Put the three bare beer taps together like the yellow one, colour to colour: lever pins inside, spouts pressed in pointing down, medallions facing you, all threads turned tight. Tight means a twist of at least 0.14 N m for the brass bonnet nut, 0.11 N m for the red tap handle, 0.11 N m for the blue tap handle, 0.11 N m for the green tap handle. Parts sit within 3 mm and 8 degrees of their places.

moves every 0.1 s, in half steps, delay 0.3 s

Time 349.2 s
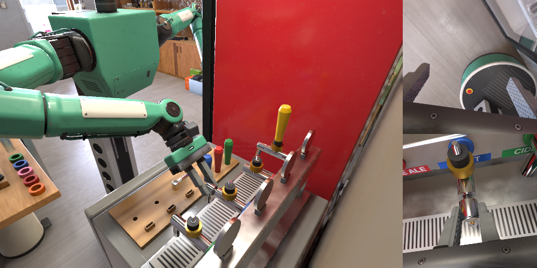C533 R505602346552572454434501425023e404532320 L511650561500600500502500400110e485529621

R504500493
R509500487
R515500484
R518500481
R517500478
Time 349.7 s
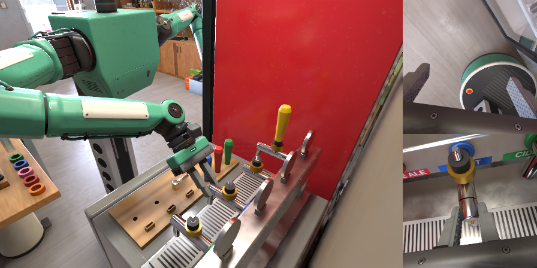C533 R506602345552572454434501425023e404532321 L511650562500600500502500400110e485529621

R516500479
R511500485
R502500491
R497500497
R493500502
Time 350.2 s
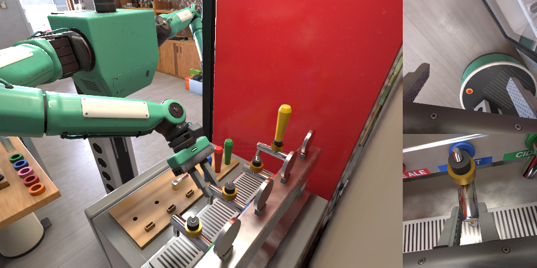C533 R506602345551573455434500425023e405532321 L511650562500600500502500400110e485529621

hold
hold
R493500502500500500515
Re506494503
hold
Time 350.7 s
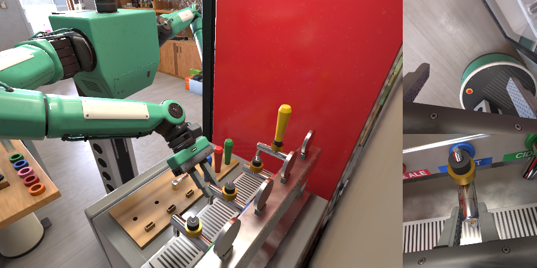C533 R506602345552572454434500425023e404532320 L511650561500600500502500400110e485529621

hold
R499496501
R490484507
R479472516501502499500
R477470519510506495500
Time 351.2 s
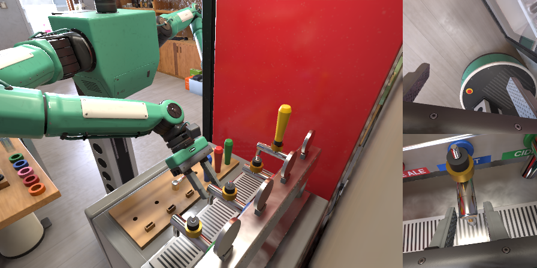C533 R505603345552572454434500425038e404531321 L511650561500600500502500400110e485529621

R478476521518508492500
R478486521525512490500
R478494524531514490500
R478502526534514490500
R478506526534514490500
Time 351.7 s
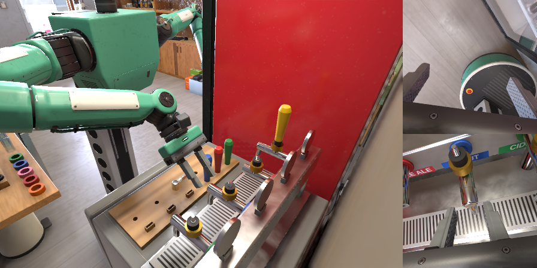C533 R500597350553574458431510429038e400530320 L511650561500600500502500400110e485529621

R478510526532516492500
R478512526532516492500
R483514525532516494500
R481516523534516496500e480510501
R480516525534516496500e476506500
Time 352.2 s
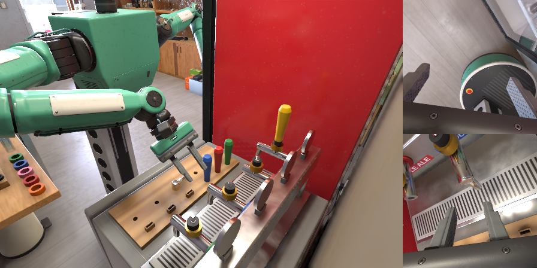C533 R495598357555579474423535446038e391534319 L511650561500600500502500400110e485529621

R480516525534518496500
R481516523532518497500
R481516523531516499500
R481518523533518500500
R483518525534518501500
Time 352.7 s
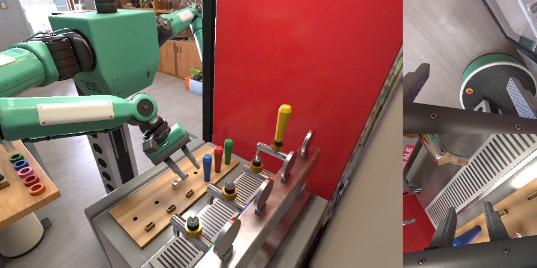C533 R491603363556583490419552473038e384537319 L511650561500600500502500400110e485529621

R484518523533516503500
R483518522533516503500
R483518522533518503500
R483518522533518506500
R483518522531518507500
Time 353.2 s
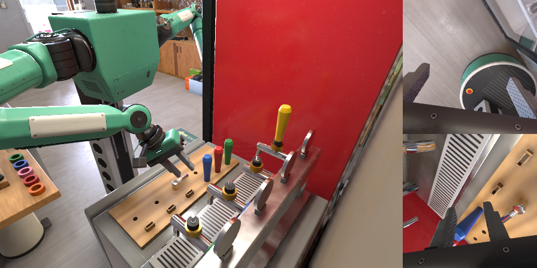C533 R487608370554584507416554503038e379540319 L511650561500600500502500400110e485529621

R483520522531516507500
R483520522533516508500
R484520521532516510500
R484520521530518511500e501504501
R485522519530518511500e500502500
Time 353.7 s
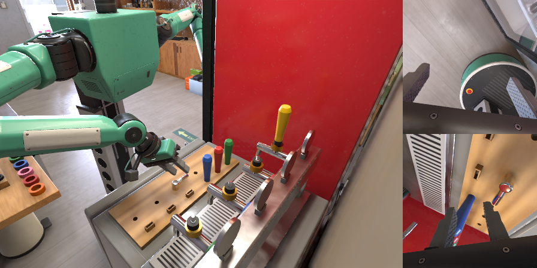C533 R482613376552582524416544533038e375543320 L511650561500600500502500400110e485529621

R487522518532516513500
R485524516530514514500
R486526515529516516500
R489526512528516514500
R493528507522512512500
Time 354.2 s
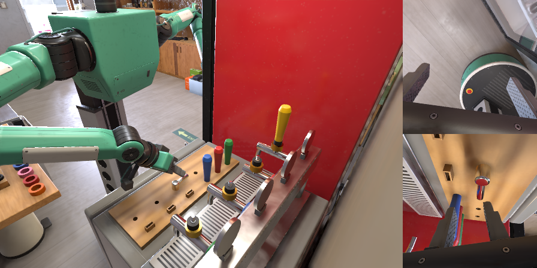C533 R479619381548578540420521556038e374545320 L511650561500600500502500400110e485529621

R496526504516506509500
R497516503509504505500
R499504501
hold
hold
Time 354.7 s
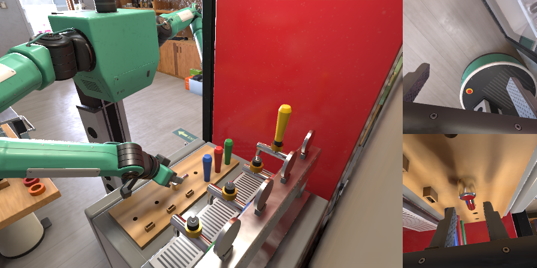C533 R477627383544574551425499566038e376548320 L511650561500600500502500400110e485529621

R499512499500498500500
R499528499
R499534501
R499530501
R497518500
hold
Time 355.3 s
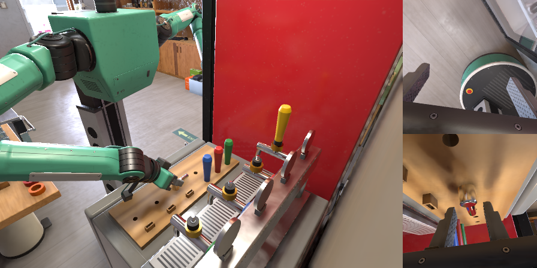C533 R478630383544574551425499566038e377550320 L511650561500600500502500400110e485529621

hold
R497498500500498500462
hold
hold
hold
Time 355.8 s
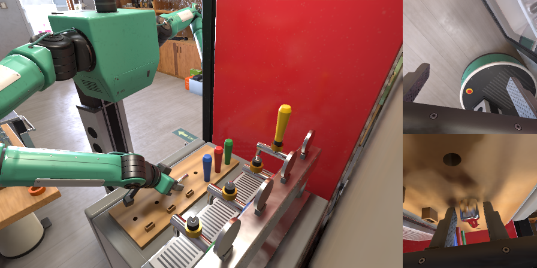C533 R478634383544574551425499566038e378551320 L511650561500600500502500400110e485529621

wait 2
R500482503499500499500
R501464501496500496500
R503456500487494491500e496478499
R503456500478488485500
R503458500472486486500
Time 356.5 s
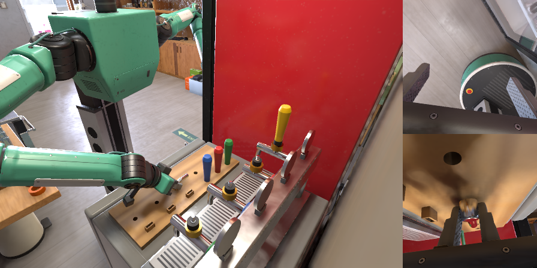C533 R478633383543574551424499566023e378551320 L511650561500600500502500400110e485529621

R504460498472486486500
R507460498472484486500
R510460498470484486500
R511462500470484489500
R514462499470484489500
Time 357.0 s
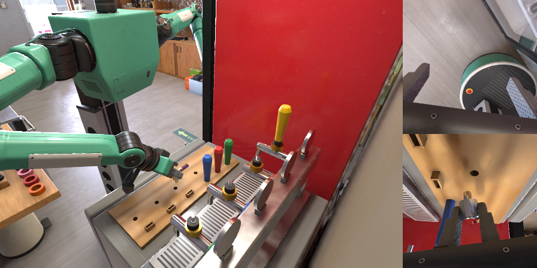C533 R479622383548578540420520556023e376546320 L511650561500600500502500400110e485529621

R517462499470484489500
R517462499471484490500
R520464499470482491500e531480496
R521466498469482493500
R523466499469484493500
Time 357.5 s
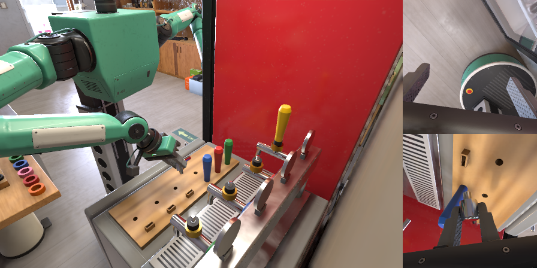C533 R483612382552582525416543534023e379543319 L511650561500600500502500400110e485529621

R524468500469484496500
R527468500469484496500
R528472499469484496500
R530474497467482497500
R532476497469482499500
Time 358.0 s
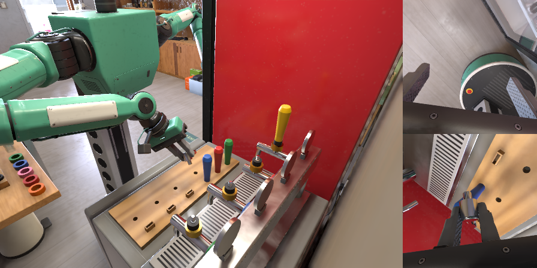C533 R489603382554583509416554506023e389538319 L511650561500600500502500400110e485529621

R535480497469484499500e561470510
R535484497467484500500e561474513
R537488496468484503500e563478514
R535492494469484504500e559482516
R536496493468484503500e557480517
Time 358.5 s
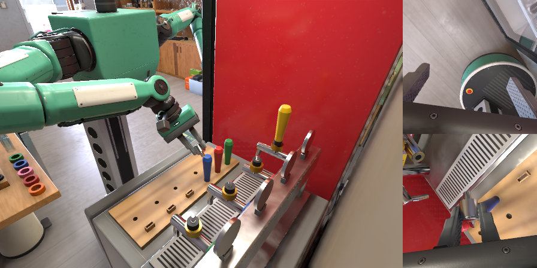C533 R498597381556583493419553476023e403533320 L511650561500600500502500400110e485529621

R535506491469484504500e556486519
R535508489469484504500
R532514486468484506500
R528520485468484508500
R526518480469486510500
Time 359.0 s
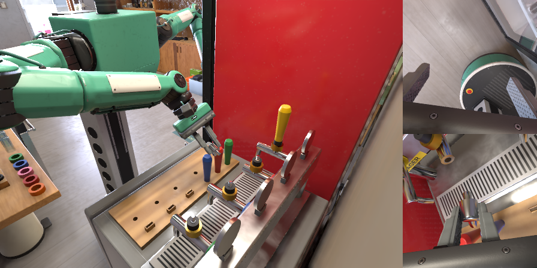C533 R509596380555580477423539450023e419527325 L511650561500600500502500400110e485529622

R524516476469486510500
R523514475469486510500
R524508473473488508500
R523504475480492507500
R512500484
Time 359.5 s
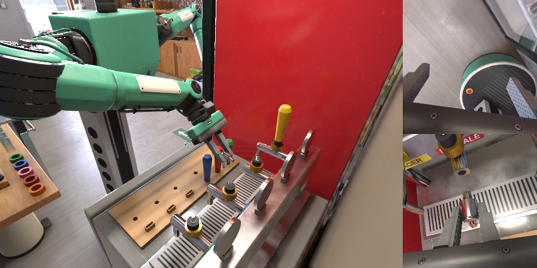C533 R517601375553576462429515431023e432525330 L511650561500600500502500400110e485529621

hold
R497496497500500500500
hold
hold
R504498496
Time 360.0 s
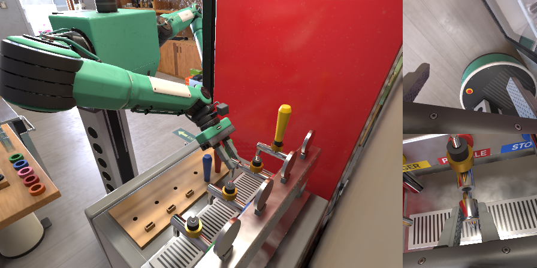C533 R522603370552572454433501425023e436524333 L511650561500600500502500400110e485529621

R509498490499500499500
R511498485
R512498487
hold
R500498497
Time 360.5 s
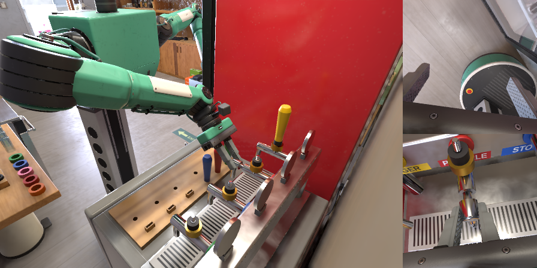C533 R523602369552572454433500425023e437524333 L511650561500600500502500400110e485529621

hold
hold
hold
R503498494
R509498490
R514498485e504494504
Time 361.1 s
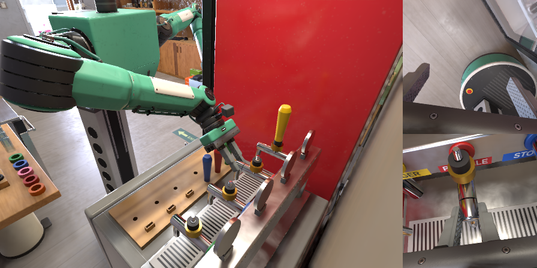C533 R525602367552572454434500425023e437524333 L511650561500600500502500400110e485529621

R518498481
hold
hold
R508500488
R503500494
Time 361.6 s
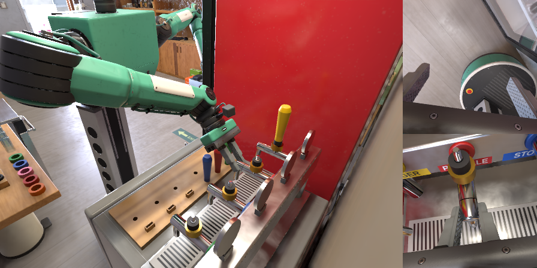C533 R525602367551573455434500425023e437523333 L511650562500600500502500400110e485529622

R497500500
R492500503
hold
hold
R493500505501500499515
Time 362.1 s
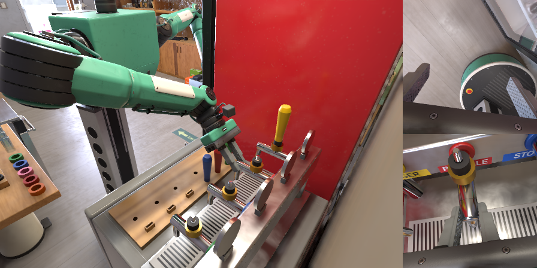C533 R526602367552572454434500425023e437523333 L511650561500600500502500400110e485529621

hold
hold
R496498499
R496496499
R489488506
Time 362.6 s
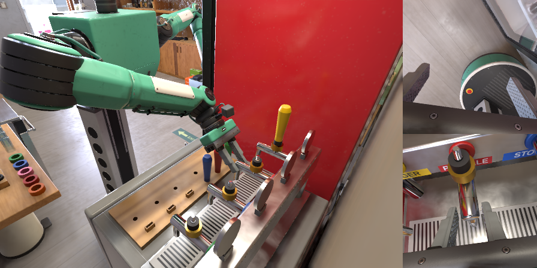C533 R525602368552572454434501425038e437524333 L511650561500600500502500400110e485529621

R481476515501500501500
R474468522505500507500
R471468528510500512503
R472478537518500519500
R475488548522500523500
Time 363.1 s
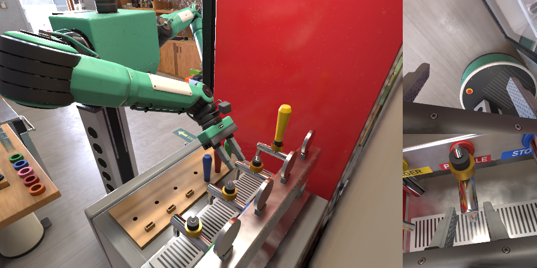C533 R523600369552572454434501425038e436522333 L511650561500600500502500400110e485529622

R481494553522500526500
R483502557522500526500
R484508559522500526500
R485512557522500526503
R487516556522500526500
